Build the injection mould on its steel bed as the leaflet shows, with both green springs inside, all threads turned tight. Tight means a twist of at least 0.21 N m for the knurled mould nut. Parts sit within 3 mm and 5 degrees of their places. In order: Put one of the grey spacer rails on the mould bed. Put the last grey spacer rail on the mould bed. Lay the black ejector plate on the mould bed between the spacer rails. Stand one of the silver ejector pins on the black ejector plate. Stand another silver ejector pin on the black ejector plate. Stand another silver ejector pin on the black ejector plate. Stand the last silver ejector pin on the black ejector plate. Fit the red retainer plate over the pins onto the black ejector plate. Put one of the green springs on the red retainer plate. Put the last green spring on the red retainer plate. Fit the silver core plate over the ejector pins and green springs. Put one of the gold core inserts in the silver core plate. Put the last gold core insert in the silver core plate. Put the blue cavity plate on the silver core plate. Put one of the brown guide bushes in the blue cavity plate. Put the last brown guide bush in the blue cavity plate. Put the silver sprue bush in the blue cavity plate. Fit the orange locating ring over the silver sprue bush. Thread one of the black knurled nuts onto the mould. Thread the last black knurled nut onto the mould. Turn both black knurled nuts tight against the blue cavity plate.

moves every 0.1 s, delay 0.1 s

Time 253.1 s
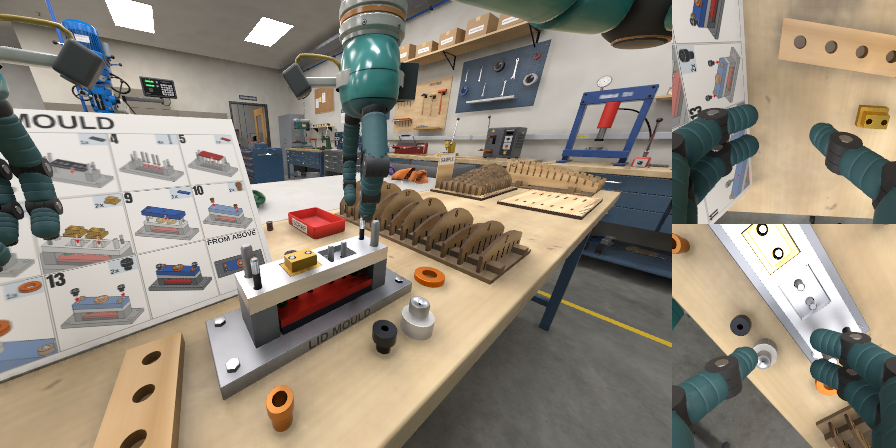C521 R502517307500600500502500600035t500473646i512525646m488526647e575466321 L432516283499600501557502418034t500526646i512475647m488475647e393467219 E465520

R461500459500520500500 L451501477
R460500459500520501500e446499503 L450500477499500499500
R460500460499519501500 L451500477
R461500460499520500500 L451500477
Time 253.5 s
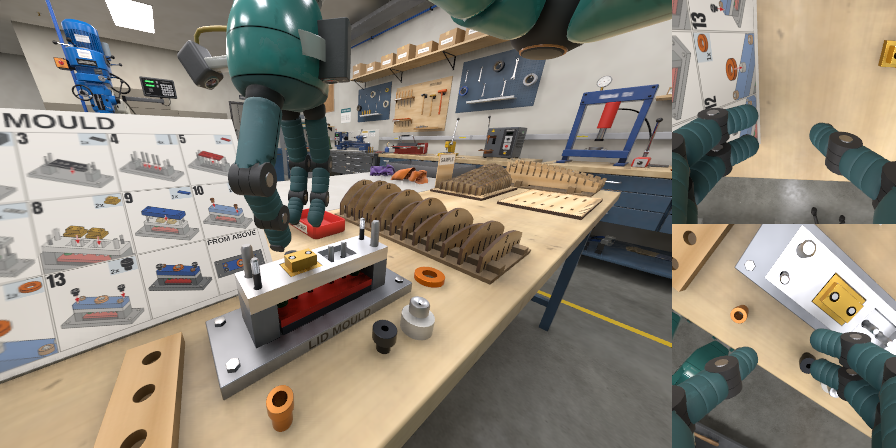C521 R485517290500600501530500595035t500473646i512525646m488526647e551466322 L411517273500600500557500418034t500526646i512475647m488475647e385467203 E465520

R461500459499520500500 L455500479
R461500459499519501500 L464500484
R461500460499519501500 L474500488
R461500460500520500500 L486500494
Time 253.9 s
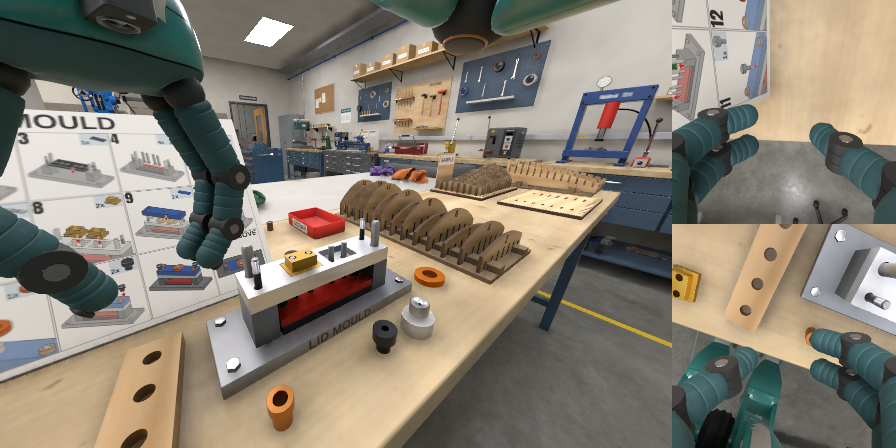C521 R467517272500600500556500583035t500473646i512525646m488526647e527466317 L395517266500600500557500418034t500526646i512475647m488475647e382467193 E465520

R461502461500519500500
R462509461500519500500
R466519465500517501500
R475533474499513501500
